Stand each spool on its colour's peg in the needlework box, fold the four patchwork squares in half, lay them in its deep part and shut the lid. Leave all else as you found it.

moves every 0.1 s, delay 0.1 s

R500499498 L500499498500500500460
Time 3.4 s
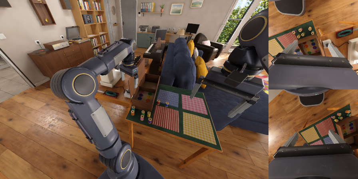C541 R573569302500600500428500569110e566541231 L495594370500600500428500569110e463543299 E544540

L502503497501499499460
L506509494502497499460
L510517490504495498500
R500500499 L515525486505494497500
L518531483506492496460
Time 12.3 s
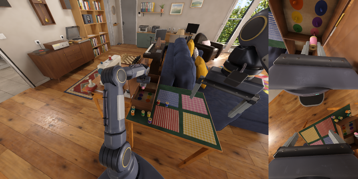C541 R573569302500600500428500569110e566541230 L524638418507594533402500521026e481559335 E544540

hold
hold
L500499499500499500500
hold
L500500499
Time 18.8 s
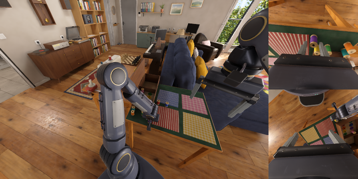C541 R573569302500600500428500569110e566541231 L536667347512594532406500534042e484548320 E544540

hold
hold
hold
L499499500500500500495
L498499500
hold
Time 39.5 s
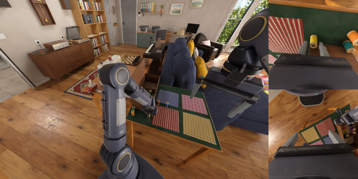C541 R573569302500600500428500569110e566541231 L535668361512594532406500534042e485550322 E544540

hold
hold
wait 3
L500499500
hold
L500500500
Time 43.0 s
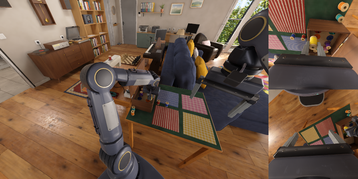C541 R573569303500600500428500569110e566541231 L536631379512594531406500534026e473545312 E544540

L505508545
L505511537
L504512529
L503511521
L503508514
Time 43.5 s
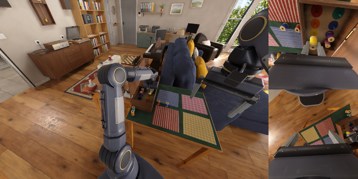C541 R573569302500600500428500569110e566541230 L539637399512594532406500534026e482552326 E544540

L501504506
hold
L500499499
hold
hold
L500501498
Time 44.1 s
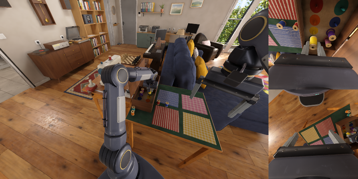C541 R572569302500600500428500569110e566541230 L539639402512594532406500534026e484554329 E544540

L500503498
L500504498
L500505499
L500505499
L500505499
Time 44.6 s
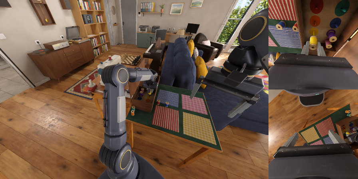C541 R573569302500600500428500569110e566541231 L539641402512594532406500534026e484555330 E544540

L501504498
L501505498
L500505499
L500505499
L500505499
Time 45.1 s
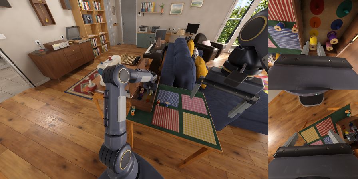C541 R572569302500600500428500569110e566541231 L539644402512594532406500534026e485555330 E544540

L500505498
L500505498
L500505499
L500505499
L500505499
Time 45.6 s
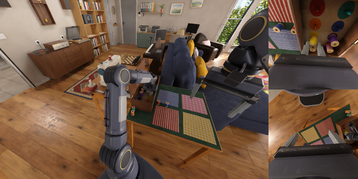C541 R572569302500600500428500569110e566541231 L539647402512594532406500534026e485556331 E544540

L500505499
L500504499
L500504499
L500505499
L500505499
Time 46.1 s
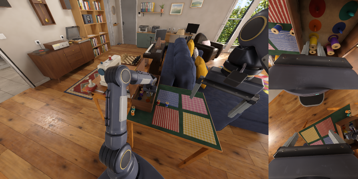C541 R572569302500600500428500569110e566541230 L539650402512594532406500534026e486557332 E544540

L500504498
L500503498
hold
L500500499
hold
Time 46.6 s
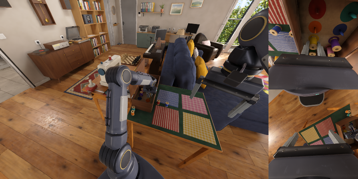C541 R573569302500600500428500569110e566541231 L539652402512594532406500534026e487557333 E544540

hold
L500500499500500500518
hold
hold
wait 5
L500490498
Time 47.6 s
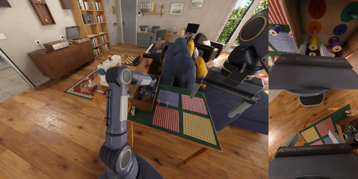C541 R572569302500600500428500569110e566541230 L539652402512594532406500534044e487558333 E544540

L500481498
L502469496e492493492
L506465494
L521469491
L538481487
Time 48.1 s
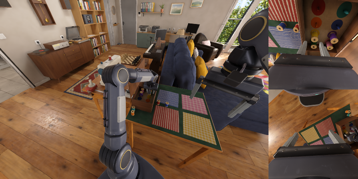C541 R573569302500600500428500569110e566541230 L541640400512594532406500534044e484555330 E544540

L548492485
L550497485
L550499485
L550501485
L548510486
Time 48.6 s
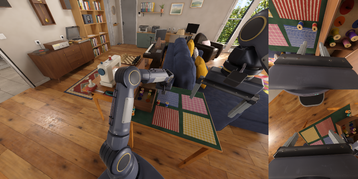C541 R572569302500600500428500569110e566541231 L566637393512594532406500534044e497557330 E544540

L542521487
L527534491
L514544495
L504546498e512517511
L500539499
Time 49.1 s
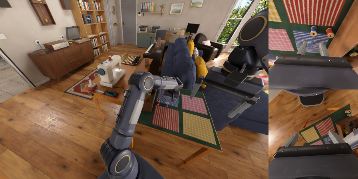C541 R572569302500600500428500569110e566541230 L581655389511594532406500533044e513566334 E544540

L500533498
L499528499
L500520499
L499514499
L499506499
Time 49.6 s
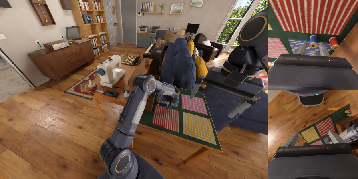C541 R572569302500600500428500569110e566541230 L581668389512594532406500534044e516571337 E544540

hold
L500499499
hold
L500499499500500500495
hold
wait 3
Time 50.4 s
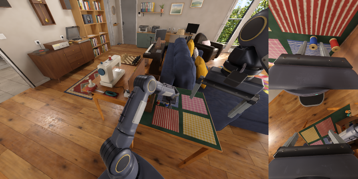C541 R572569302500600500428500569110e566541230 L581669389512594532406500534039e517572337 E544540

L500499499500500500495
hold
L500499499500500500495
hold
L500499500500500500495
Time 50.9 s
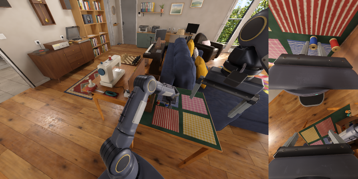C541 R572569302500600500428500569110e566541230 L581669389512594532406500534029e517572337 E544540

hold
L499499499501500500495
hold
L500499499500501500495
hold
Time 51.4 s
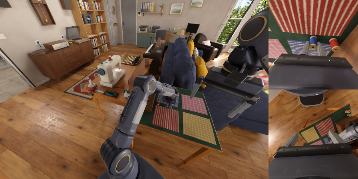C541 R572569302500600500428500569110e566541230 L581669389512594533406500534027e517572337 E544540

L500499499500500500500
hold
hold
hold
L499491500
L499482499
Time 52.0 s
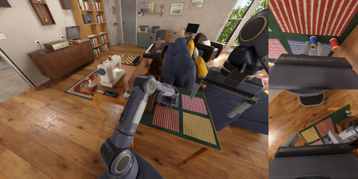C541 R572569302500600500428500569110e566541230 L581669389512594532406500534027e517572337 E544540

L500471499
L500463499
L500456499
L500453499
L499451499
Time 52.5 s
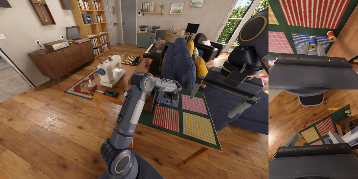C541 R572569302500600500428500569110e566541230 L581654389512594532406500534027e512566334 E544540

L495451500
L483458501500498500500
L470469502500497500500
L458482503500496500500e469486495
L453493504500496500500
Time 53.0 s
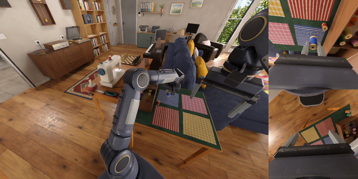C541 R572569302500600500428500569110e566541230 L574633390511594533405500532027e504558329 E544540

L451499504500495500500
L450500504500495501500
L451500503500495501500
L450501504500495500500
L452502504500495500500
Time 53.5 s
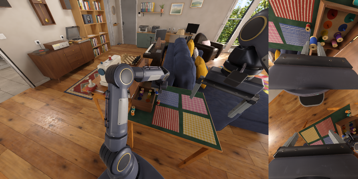C541 R572569302500600500428500569110e566541231 L550631392508594534403500524027e487551324 E544540

L451504505500495500500
L455506505
L458509506500498500500
L466510506
L473510506500499501500
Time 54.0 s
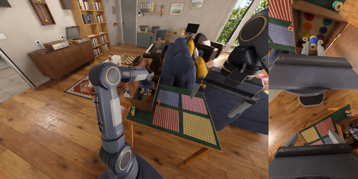C541 R573569302500600500428500569110e566541231 L526634395507594534402501518027e476548319 E544540

L481508505
L486506503
L492503500
L497500499
hold
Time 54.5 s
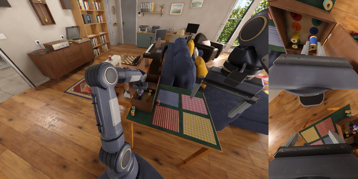C541 R573569302500600500428500569110e566541231 L516638398506594534401500517027e474549319 E544540

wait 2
L500499499
L500501499
L500503499
L500505499
L500505499
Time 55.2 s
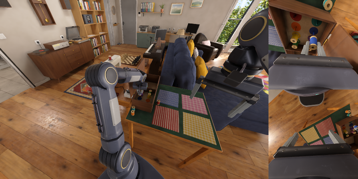C541 R573569302500600500428500569110e566541231 L516639398506594534401500517027e474549319 E544540

L500505498
L501505498
L501505499
L500505499
L499505499
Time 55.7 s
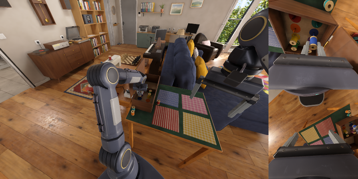C541 R573569302500600500428500569110e566541231 L517642398506594534401500517027e475549321 E544540

L500505498
L500505498
L500505499
L500505499
L500505499
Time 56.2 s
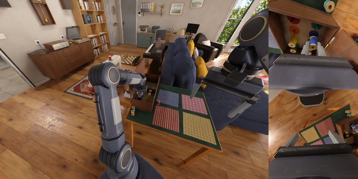C541 R573569302500600500428500569110e566541231 L516646398506594534401500517027e476550322 E544540

L500504499
L500504499
L500505499
L500505498
L500505498
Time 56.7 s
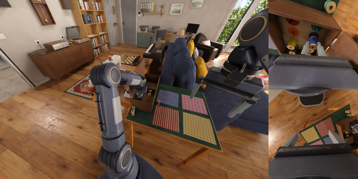C541 R573569302500600500428500569110e566541231 L516649398506594534401500517027e476551323 E544540

L500504499
L500505499
L500504499
L500503498
L500501499
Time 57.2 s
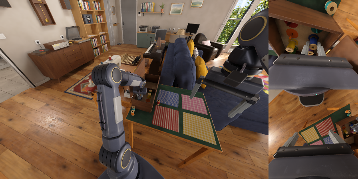C541 R573569302500600500428500569110e566541231 L516652398506594534401500517027e477551324 E544540

hold
hold
L500500499500500500517
hold
hold
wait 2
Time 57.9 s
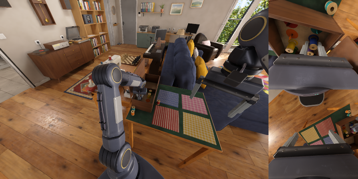C541 R573569302500600500428500569110e566541231 L516652398506594534401500517039e477552325 E544540

hold
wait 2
L501491498
L502482497
L502471495
L501467490
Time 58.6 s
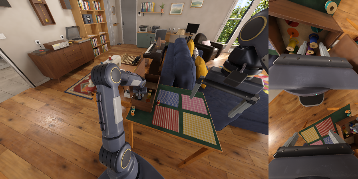C541 R573569302500600500428500569110e566541231 L517649397506594534401500517044e477551323 E544540

L497470478500503500500
L491480465500506500500
L486490457500507500500
L482496454500507500500
L478499456499507500500
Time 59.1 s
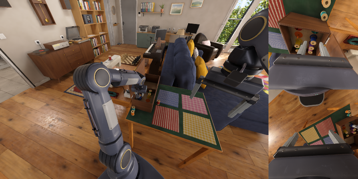C541 R573569302500600500428500569110e566541231 L514637385508594534403500523044e468545309 E544540

L474502459499506500500
L474513466500505500500
L478526474500504500500
L486538485
L494543493
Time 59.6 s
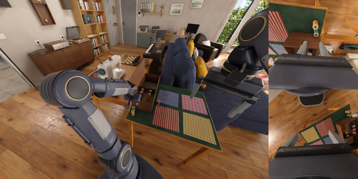C541 R573569303500600500428500569110e566541231 L502643366512594533406500533044e460542294 E544540

L499543498
L500537499
L500532500
L501524500
L501518500
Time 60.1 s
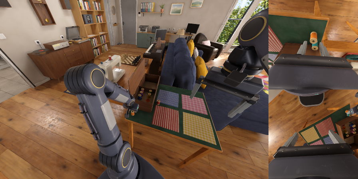C541 R573569303500600500428500569110e566541231 L501663365512594532406500534044e467545308 E544540

L500513499
hold
hold
L500499499
hold
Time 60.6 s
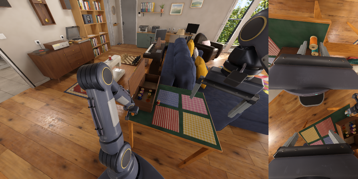C541 R573569302500600500428500569110e566541231 L501669365512594532406500534044e471546314 E544540

hold
L500499499500500500495
hold
hold
L500499499500500500495
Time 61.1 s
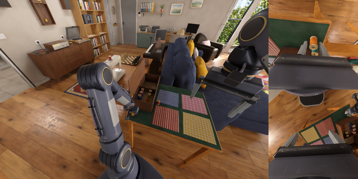C541 R573569302500600500428500569110e566541231 L501669365512594532406500534038e471547314 E544540

L500499499500500500495
L500499499500500500495
L500499499500500500495
L500499499500500500495
L500499499500500500495
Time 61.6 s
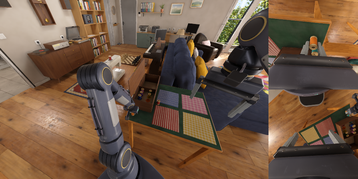C541 R573569302500600500428500569110e566541231 L501669365512594532406500534027e471547314 E544540

hold
L500499499501500500495
L500499499501500500495
L500499499500500500504
hold
